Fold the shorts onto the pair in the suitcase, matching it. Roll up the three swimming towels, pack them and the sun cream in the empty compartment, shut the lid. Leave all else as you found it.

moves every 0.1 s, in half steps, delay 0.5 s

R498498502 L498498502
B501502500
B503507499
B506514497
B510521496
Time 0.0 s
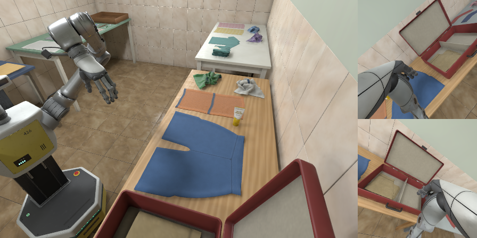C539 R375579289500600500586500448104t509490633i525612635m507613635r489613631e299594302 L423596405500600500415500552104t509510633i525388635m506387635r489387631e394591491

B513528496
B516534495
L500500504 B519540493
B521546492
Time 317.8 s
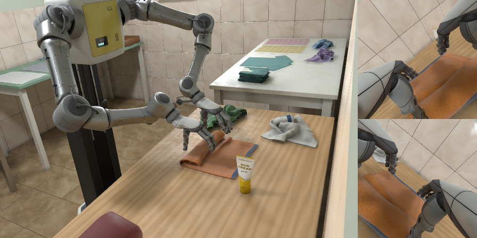C524 R508653514519598492589479460104t509490633i525612635m507613635r488613632e403592479 L528653546516598487423521560104t509510633i525389635m507387636r488387632e525553632

R482508509 L484510509
R480512510 L482514509500502500500
R482520509500502500500 L485522506
R486526508e497510509 L489530505e489522493
R493532504e501508510 L495534504e489524491
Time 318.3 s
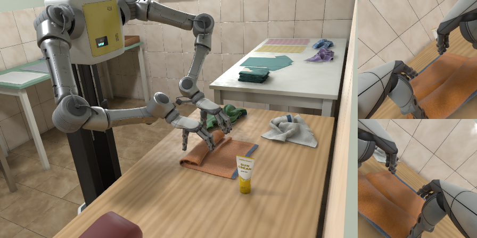C524 R507653514519598492589479460104t509490633i525612635m507613635r488614632e403592479 L527653547516598487423520561104t509510633i525389635m507387636r488387632e525553633

R498534501e504510513 L502534499e488526493
R509528495e510508512 L513524494e491518492
R520518490e517502509 L522512489e495508489
R527504486e522496504 L527500486e497500490
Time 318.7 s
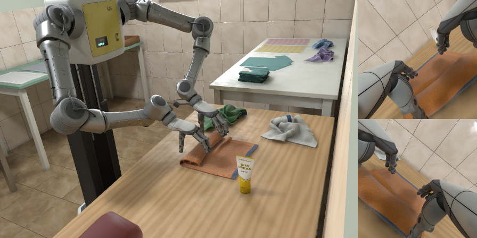C524 R503657516519598492589480459104t509490633i525612635m507613635r488613632e400595481 L524657548516598487424520561104t509510633i525389635m507387636r488387632e524557633

R529494485e525492501 L529490485e502492491
R527482486e524488497 L528482488e504486493
R525476486e523486493 L526476488e506484492
R527476486e526486495 L527476486499500498500e506484492
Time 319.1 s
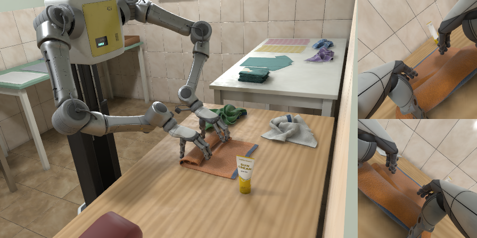C524 R505664515519598492589480459104t509490633i525612635m507613635r488613632e400597483 L526664547516598487424520561104t509510633i525389635m507387636r488387632e522561632

R529480485e526488496 L527482486e503488491
R529484485e525488501 L529486485e501492489
R531488485e526490503 L530490483e499494488
R531492485e526492505 L530492483e498498486
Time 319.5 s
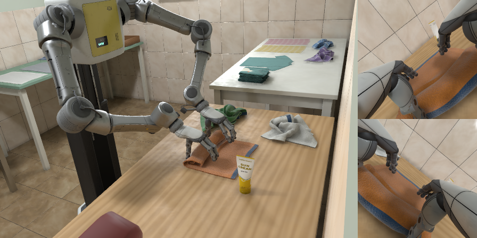C524 R511662511518598492589480459104t509490633i525612635m507613635r488613632e404595483 L532662544516598487424520561104t509511633i525389635m507387636r488387632e522560630

R531494485e526492505 L529494485e497500488
R530496483e527492507 L531496485e496502487
R531496485e528492509 L531498485e494504485
R531498485e528492510 L531498485e494506485
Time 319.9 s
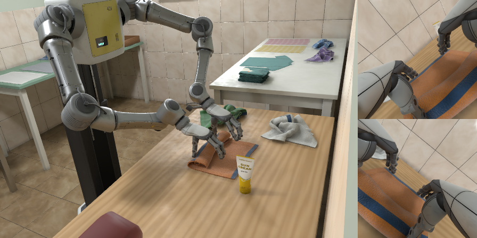C524 R517659508518598492589480459104t509490633i525612635m507613635r488613632e409592482 L538659541516598487424521561104t509511633i525389635m507387636r488387632e523556628

R530500483e528494510 L531498485e494506485
R527498486e526494509 L525498486
R520498490 L520498490
R515500494 L514498492
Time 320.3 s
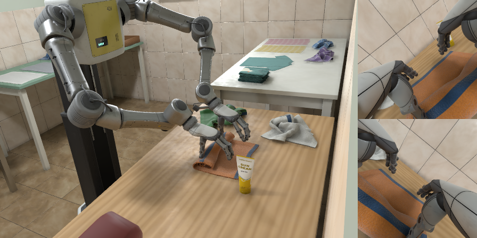C524 R525658504518598492589480459104t509489633i525612635m507613635r488614632e414590483 L546658536516598487424520561104t509511633i525389635m507387636r488387632e522556626

R511498495 L511498495
R505498496
Lt500499501
hold
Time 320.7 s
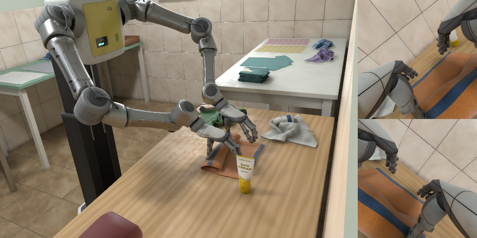C524 R532658501518598492589480459104t509490633i525612635m507613635r488614632e419589484 L553658533516598487424520561104t509511633i525389635m507387636r488387632e521556623

hold
hold
R498496501
R498494501 L501494502
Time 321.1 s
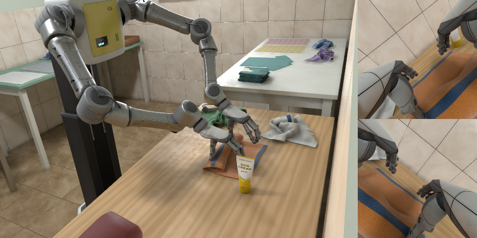C524 R534658499518598492589480459104t509490633i525612635m507613635r488614632e422588485 L555658532516598487424521561104t509511633i525389635m507387636r488387632e521557621

R500490500 L501490502
R501488502 L500488500
R501486502 L500486500
R500484500 L500484500
R498482499 L498482501
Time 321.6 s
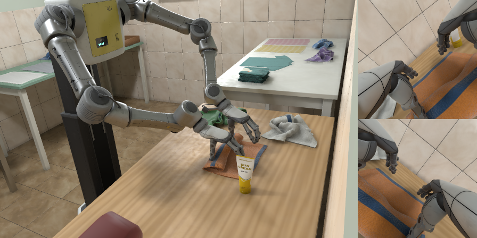C524 R534658499519598492589480459104t509490633i525612635m507613635r488613632e421588485 L555658532516598487424521561104t509510633i525389635m507387636r488387632e521557622

R498482501 L496482501
R499482502 L497482503
R499482502 L499482502e503486495
R497482503 L499484502e503486495
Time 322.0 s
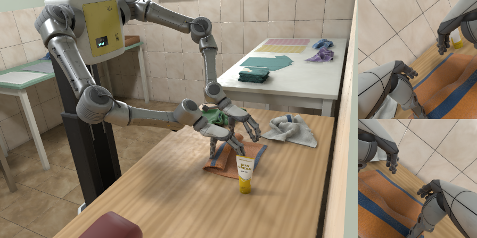C524 R534656499519598492589479459104t509490633i525612635m507613635r488613632e422588484 L555656532516598487424521561104t509510633i525389635m507387636r488387632e521555622

R497484503 L497484503e503490497
R496486501 L495486504e502492499
R497486503 L497486503
R495490504 L494490502
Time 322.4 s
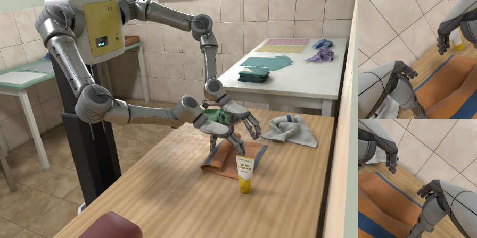C524 R534653499519598492589480459104t509490633i525612635m507613635r488613632e421586483 L555653532516598487424521561104t509510633i525389635m507387636r488387632e523553623

R496492501 L494492502
hold
hold
hold
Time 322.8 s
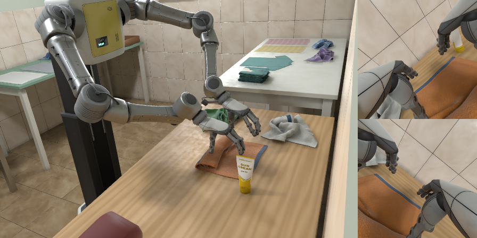C524 R534650499519598492589479459104t509490633i525612635m507613635r488613632e421585482 L555650532516598487424521561104t509510633i525389635m507387636r488387632e524549623

hold
hold
R499496502e508500498 Le501504498
Re507504494 Le503504497
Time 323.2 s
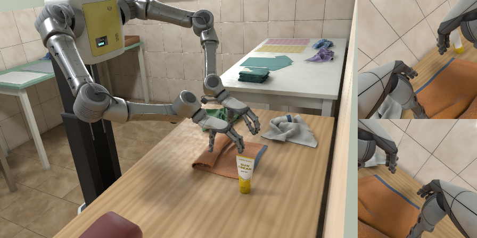C524 R533648499519598491589480459104t509490633i525612635m507613635r488613632e421584481 L554648532516598487424521561104t509510633i525389635m507387636r488387632e524548623

Re507508494 L501496502e504504499
Re506512492 Le504504501
Re505516490 Le506504500
Re505518490 Le506506500
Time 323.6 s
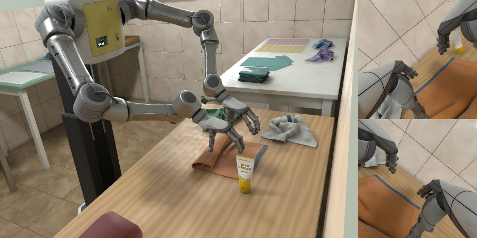C524 R533649499519598492589480459104t509490633i525612635m507613635r488613632e421584481 L554648532516598487424521561104t509510633i525389635m507387636r488387632e524548623

Re507518489 Le506506500
Re507520489 Le507508502
Re507522489 Le507508502
Re507522489 Le504508501
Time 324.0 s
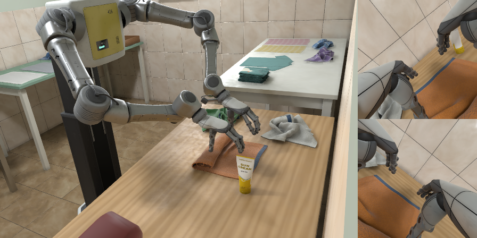C524 R534648500519598492589479459104t509490633i525612635m507613635r488613632e421586479 L555648532516598487424521561104t509510633i525389635m507387636r488387632e525548623

Re507522489 Le504506501
Re507520489 Le504508501
Re508518491 Le502508499
Re508518493 L498498501e502508499
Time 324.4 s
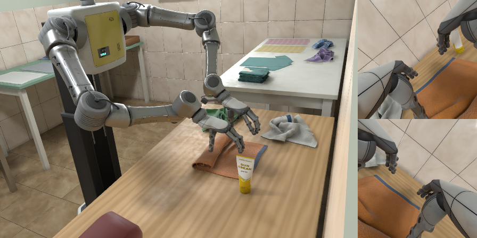C524 R534648499519598492589479459104t509490633i525612635m507613635r488613632e422590476 L555648532516598487424521561104t509510633i525389635m507387636r488387632e527549624

Re507516496 Le500508500
Re505512496 Le500506500
R499500502e506510498 Le499506498
Re506508498
